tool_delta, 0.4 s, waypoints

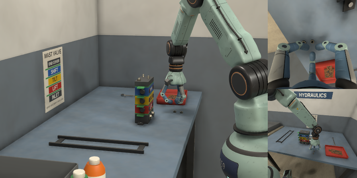R 185 462 1771, 0 100 0, -53 0 85, 19, tips 0 -17 132, 15 8 132, -15 9 132. Base. Camera 505, 0 22 98, 100 0 0

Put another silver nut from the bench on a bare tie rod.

R500499543500500501501t500500500i500500500m500500500 B500500500
